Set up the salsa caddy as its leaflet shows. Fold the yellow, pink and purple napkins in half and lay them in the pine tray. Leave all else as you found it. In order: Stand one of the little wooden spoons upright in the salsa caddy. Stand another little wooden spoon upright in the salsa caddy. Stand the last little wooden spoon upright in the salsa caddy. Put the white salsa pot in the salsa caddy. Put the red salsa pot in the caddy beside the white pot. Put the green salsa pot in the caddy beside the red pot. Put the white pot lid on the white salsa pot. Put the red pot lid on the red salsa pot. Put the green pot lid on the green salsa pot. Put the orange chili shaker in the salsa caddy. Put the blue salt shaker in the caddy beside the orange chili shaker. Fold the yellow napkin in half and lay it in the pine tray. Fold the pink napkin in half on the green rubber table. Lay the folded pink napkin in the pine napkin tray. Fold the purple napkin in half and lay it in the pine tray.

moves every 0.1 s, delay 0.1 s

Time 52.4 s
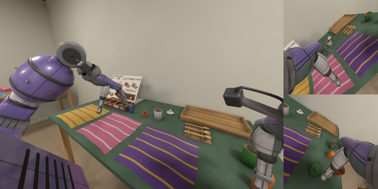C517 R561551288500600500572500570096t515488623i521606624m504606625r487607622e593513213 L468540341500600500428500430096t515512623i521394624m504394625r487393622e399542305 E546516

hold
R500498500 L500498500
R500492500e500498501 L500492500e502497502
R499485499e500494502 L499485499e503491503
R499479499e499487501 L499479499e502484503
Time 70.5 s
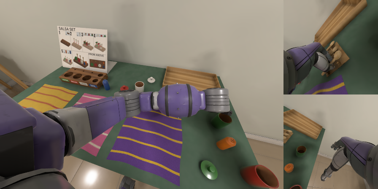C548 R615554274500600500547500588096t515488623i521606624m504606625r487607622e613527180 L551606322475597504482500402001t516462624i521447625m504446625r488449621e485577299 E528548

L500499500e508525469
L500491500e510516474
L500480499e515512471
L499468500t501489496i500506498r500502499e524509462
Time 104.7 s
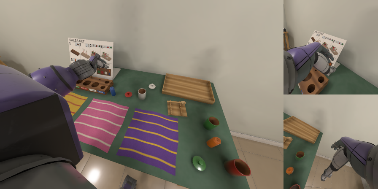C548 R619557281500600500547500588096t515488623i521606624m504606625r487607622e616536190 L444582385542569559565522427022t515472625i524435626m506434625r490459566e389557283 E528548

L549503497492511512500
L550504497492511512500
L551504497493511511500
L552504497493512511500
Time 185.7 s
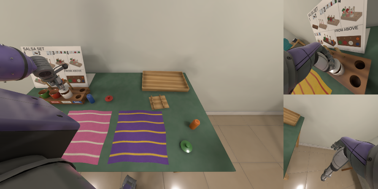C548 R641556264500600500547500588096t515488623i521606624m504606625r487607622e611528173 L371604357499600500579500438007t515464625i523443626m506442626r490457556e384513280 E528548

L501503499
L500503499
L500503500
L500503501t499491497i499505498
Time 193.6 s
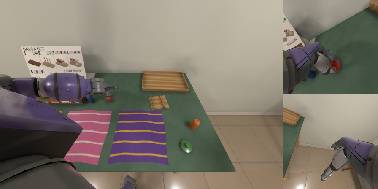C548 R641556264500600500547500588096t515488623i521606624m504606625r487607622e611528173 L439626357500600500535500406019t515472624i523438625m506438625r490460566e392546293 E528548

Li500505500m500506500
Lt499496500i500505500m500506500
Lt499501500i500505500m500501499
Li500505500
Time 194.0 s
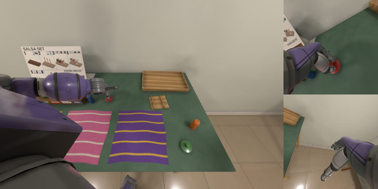C548 R641556264500600500547500588096t515488623i521606624m504606625r487607622e611528173 L439626357500600500535500406011t515469625i524444626m507443626r490460566e392546293 E528548

Lt500498500i500503500m500503499
Lt501492498i500501499m500505499
Lt501489497i499502498m499506498r500500497
Lm499505498
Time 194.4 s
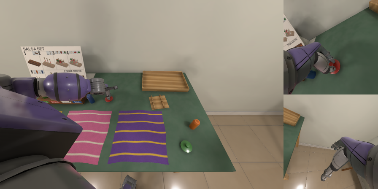C548 R641556264500600500547500588096t515488623i521606624m504606625r487607622e611528173 L439626357500600500535500406009t515469624i524446625m507443626r490460566e392546293 E528548

Li499503499m499506498r500500497
Li499504499m500506498r500500497
hold
Lt500491498r500500497
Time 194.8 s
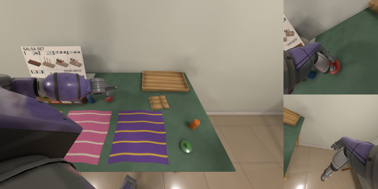C548 R641556264500600500547500588096t515488623i521606624m504606625r487607622e611528173 L439626357500600500535500406007t516467624i523446625m506444626r490460561e392546293 E528548

Lr500499497
L500499500t500490498
L500489500r500499498
L500477500t500490497m500507497r500499498
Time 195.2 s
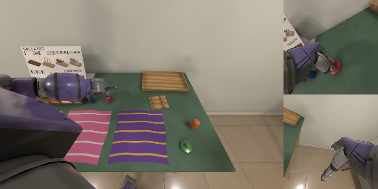C548 R641556264500600500547500588096t515488623i521606624m504606625r487607622e611528173 L439626357500600500535500406007t515467624i523446625m506444626r490459558e391545293 E528548

L500465500i499504498
L499457500r500499499
L495453500
L489454499t500489497r500499499
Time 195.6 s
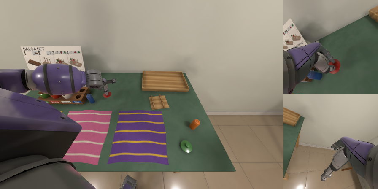C548 R641556264500600500547500588096t515488623i521606624m504606625r487607622e611528173 L438613357500600500535500406007t515467624i523446625m507444626r490458556e389538292 E528548

L477462498499495500500
L467470497500491499500
L460482495500489499500e493465480
L454488495500489500500
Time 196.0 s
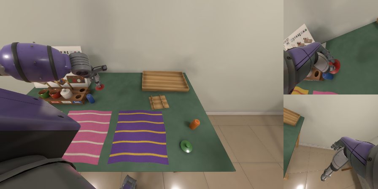C548 R641556264500600500547500588096t515488623i521606624m504606625r487607622e611528173 L430596356501600500541500409007t515467624i523446625m507444626r490457555e386522287 E528548

L452491496499489500500
L453492495499489500500
L453492495500489501500
L454493496500489501500
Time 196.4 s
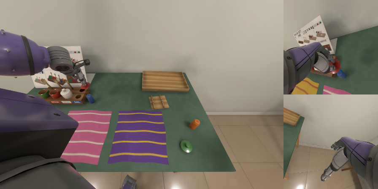C548 R641556264500600500547500588096t515488623i521606624m504606625r487607622e611528173 L407591354501600500557499418007t515467624i523446625m507444626r490457555e384507276 E528548

L453495497500490500500m499508496
L453497499500491500500
L453498501500492500500
L453500502500493501500
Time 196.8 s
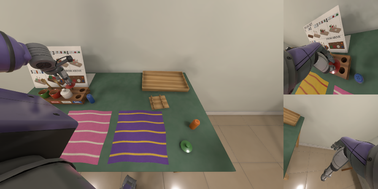C548 R641556264500600500547500588096t515488623i521606624m504606625r487607622e611528173 L389589353501600500568499426007t515467624i523446625m507444626r490457555e384502273 E528548

L453502503500494501500
L453503503500494500500
L453504503500494500500
L456507504500494501500
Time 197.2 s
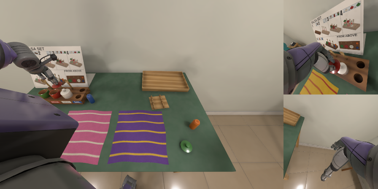C548 R641556264500600500547500588096t515488623i521606624m504606625r487607622e611528173 L368590354501600500575499433007t515467624i523446625m507444626r490457555e384503273 E528548

L465520505500495501500
L478533504
L490532503
L497525502
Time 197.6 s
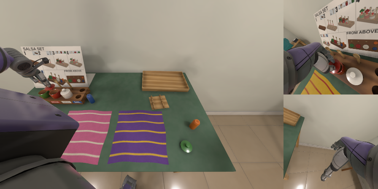C548 R641556264500600500547500588096t515488623i521606624m504606625r487607622e611528173 L354598356501600499579499438007t515467624i523446625m507444626r490457555e383510277 E528548

L500513501
hold
hold
hold
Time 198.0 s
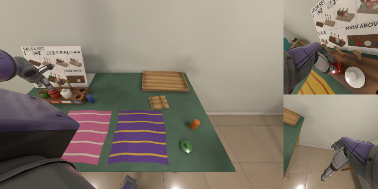C548 R641556264500600500547500588096t515488623i521606624m504606625r487607622e611528173 L353605356501600500579499438007t515467624i523446625m507444626r490457555e383514280 E528548

hold
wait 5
L500500500500500501500
L500500500500500502500
L500501501499500503500t499488496i500503499
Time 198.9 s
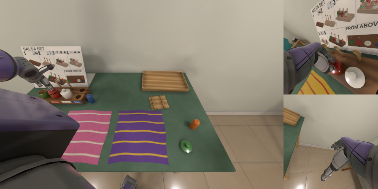C548 R641556264500600500547500588096t515488623i521606624m504606625r487607622e611528173 L353605356499600500579501438007t515467624i523446625m507444626r490457555e383514280 E528548

L500501501499500503500
L500502501500500503500
L500502500500500503500
L499502500
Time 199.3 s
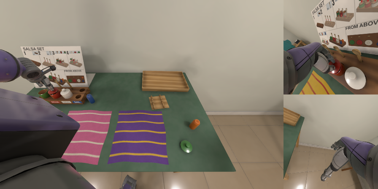C548 R641556264500600500547500588096t515488623i521606624m504606625r487607622e611528173 L352606357495600499579503438007t515467624i524446625m507443626r490457555e384515280 E528548

L499502500499499501500
L500503500
L500503500500500501500
L500503500
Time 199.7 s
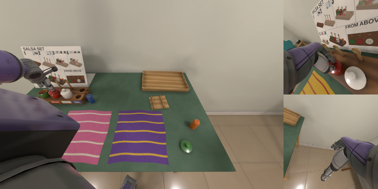C548 R641556264500600500547500588096t515488623i521606624m504606625r487607622e611528173 L352607357493600498579504439007t515467624i524446625m507443626r490457555e384516281 E528548

L500503500
L500503500
L500503500
L500503500
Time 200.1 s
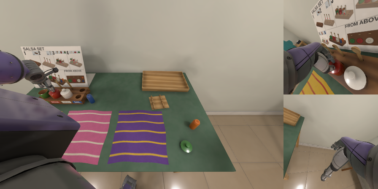C548 R641556264500600500547500588096t515488623i521606624m504606625r487607622e611528173 L352608357493600498579505439007t515467624i524446625m507443626r490457555e384517282 E528548

hold
hold
L500500500
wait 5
Lt500494499i499501500m499505498
Lt500499500i500501500m500501500
Lt500501500i500499500m500499500
Lt500501500i500498500m500498500
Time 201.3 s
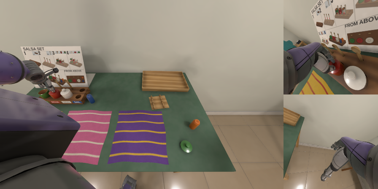C548 R641556264500600500547500588096t515488623i521606624m504606625r487607622e611528173 L352608357493600498579505439010t515468624i524445625m507442626r490457555e384517282 E528548

Lt500502500i500497500m500498500
Lt500502500i500497500m500497500
Lt500508500i500489500m500490499r500501504
Lt500510500i500486500m500487499r500501505
Lt500507500r500501505
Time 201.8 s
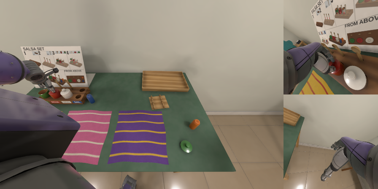C548 R641556264500600500547500588096t515488623i521606624m504606625r487607622e611528173 L352608357493600498579505439017t515472624i524440625m507438626r490458556e384517282 E528548

Lt500502500m500496500r500501506
Lr500501505
Lr500501504
hold
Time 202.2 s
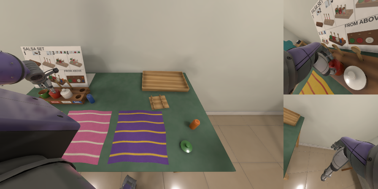C548 R641556264500600500547500588096t515488623i521606624m504606625r487607622e611528173 L352608357493600498579505439034t515478624i524429625m507428625r490459564e384517282 E528548

hold
L500488500
L501474500
L505461499
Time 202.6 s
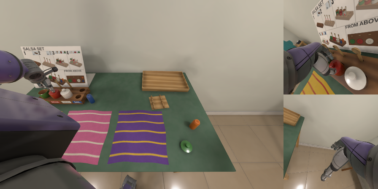C548 R641556264500600500547500588096t515488623i521606624m504606625r487607622e611528173 L352605357493600498579505439034t515478624i524429625m507429625r490460566e384516281 E528548

L513456499500502500500
L528466498500506499500
L543482496499509499500
L550493496499510500500
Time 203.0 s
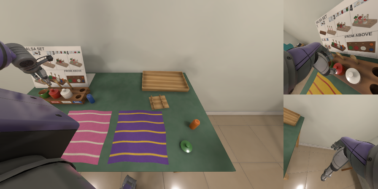C548 R641556264500600500547500588096t515488623i521606624m504606625r487607622e611528173 L361590356493600499575505434034t515478624i524429625m507429625r490460566e384506275 E528548

L552497496499511500500
L554498496499511499500
L552497496500510499500
L554498496500510499500
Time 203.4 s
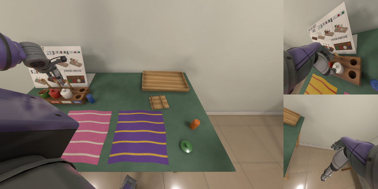C548 R641556264500600500547500588096t515488623i521606624m504606625r487607622e611528173 L384588354493600499564504423034t515478624i524429625m507429625r490460566e385502273 E528548

L553499496499511499500
L553499495499511499500
L551499495499511499500
L552501493499512499500
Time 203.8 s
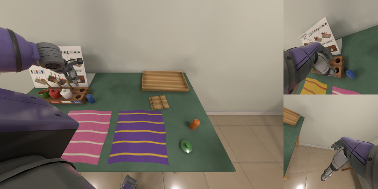C548 R641556264500600500547500588096t515488623i521606624m504606625r487607622e611528173 L406587352493600500551504414034t515478624i524429625m507429625r490460566e385503275 E528548

L553502492499514499500
L551503491500515499500
L551504490500515499500
L552504490499515499500
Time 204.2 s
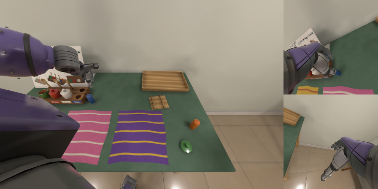C548 R641556264500600500547500588096t515488623i521606624m504606625r487607622e611528173 L429588349494600501532503405034t515478624i524429625m507429625r490460566e385510280 E528548

L551504490499515499500
L552504490499515499500
L551504490500515499500
L551504490500515499500
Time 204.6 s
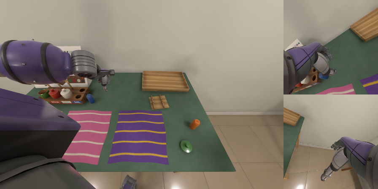C548 R641556264500600500547500588096t515488623i521606624m504606625r487607622e611528173 L454590344495600501507501400034t515478624i524429625m507429625r490460566e388531291 E528548

L552503490500516499500e524554522
L552503490499516500500e530549523
L552504489499515500500e535543523
L553504490500515499500
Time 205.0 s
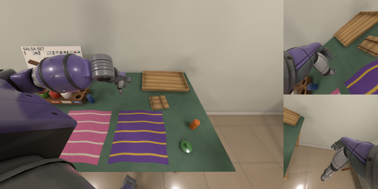C548 R641556264500600500547500588096t515488623i521606624m504606625r487607622e611528173 L477591339496600501484500401034t515478624i524429625m507429625r490460566e400553301 E528548

L553504489500515499500
L550504487499515500500
L549505483499516500500
L546505477500515499500
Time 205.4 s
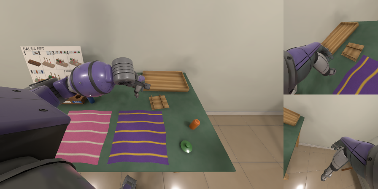C548 R641555264500600500547500588096t515488623i521606624m504606625r487607622e611528173 L496593335496600501465500406034t515478624i524429625m507429625r490460566e414563307 E528548

L543506470500515499500
L540507465500515499500e531514505
L537507463499515499500
L535507463499514499500
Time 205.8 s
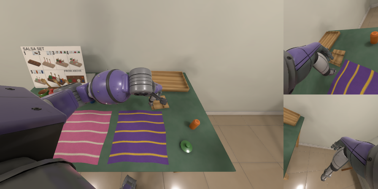C548 R641555264500600500547500588096t515488623i521606624m504606625r487607622e611528173 L515595322498600502445500417034t515478624i524429625m507429625r490460566e429571310 E528548

L536507461499514499500
L536506461499514499500
L535506462500514499500
L536507462500515499500e535508496
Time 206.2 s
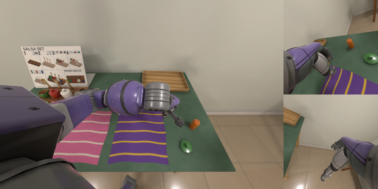C548 R641556264500600500547500588096t515488623i521606624m504606625r487607622e611528173 L530598305499600501428500430034t515478624i524429625m507429625r490460566e444577310 E528548

L536507462499515499500e536506495
L536507462499514500500e536506493
L536509462499514499500e535507490
L530517468499512499500
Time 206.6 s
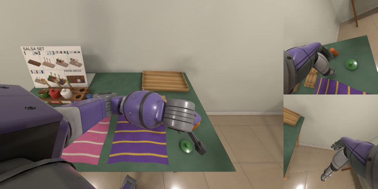C548 R641556264500600500547500588096t515488623i521606624m504606625r487607622e611528173 L548602287499600501414500450034t515478624i524429625m507429625r490460566e464581306 E528548

L522527475499510499500
L512528487
L504525496
L499514500500500500500
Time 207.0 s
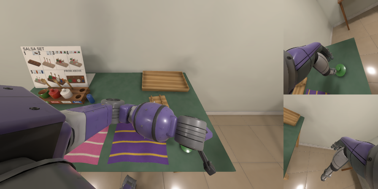C548 R641556264500600500547500588096t515488623i521606624m504606625r487607622e611528173 L554613280500600500409500458034t515478624i524429625m507429625r490460566e467585302 E528548

hold
hold
hold
L500504500
L500507500
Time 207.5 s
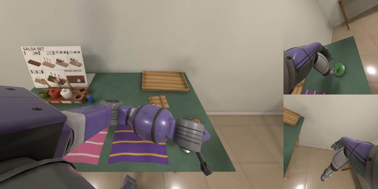C548 R641556264500600500547500588096t515488623i521606624m504606625r487607622e611528173 L554614280500600500409500458034t515478624i524429625m507429625r490460566e466586301 E528548

L500511501
L500513501
L499514501
L500514500
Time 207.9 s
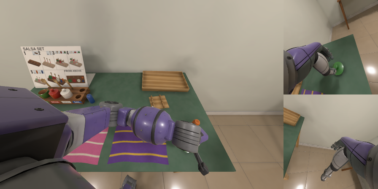C548 R641556264500600500547500588096t515488623i521606624m504606625r487607622e611528173 L554619280500600500409500458034t515478624i524429625m507429625r490460566e464587300 E528548

L500515500e495502499
L500514501
L500510501500500499500
L499508500
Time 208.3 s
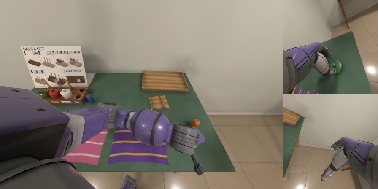C548 R641556264500600500547500588096t515488623i521606624m504606625r487607622e611528173 L554624280500600500409500458034t515478624i524429625m507429625r490460566e463588299 E528548

hold
L500501500
hold
hold
Lt500495500i500504500m500505500
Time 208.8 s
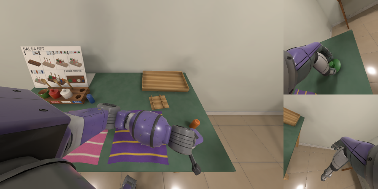C548 R641556264500600500547500588096t515488623i521606624m504606625r487607622e611528173 L554626280500600500409500458034t515478624i524429625m507429625r490460566e462589299 E528548

hold
Lt500495500i500504500m500505500
Lt500495500i500504500m500505500
Lt500496500i500504500m500505500
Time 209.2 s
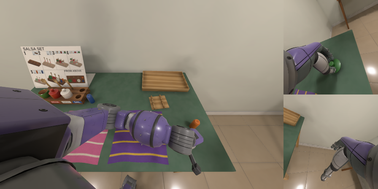C548 R641556264500600500547500588096t515488623i521606624m504606625r487607622e611528173 L554626280500600500409500458022t515472625i524434625m507435625r490460566e462589299 E528548

Lt500496500i500504500m500505500
Lt500495500i500505500m500505500
Li500505500m500505500
Lt500495500i499505500m500505500
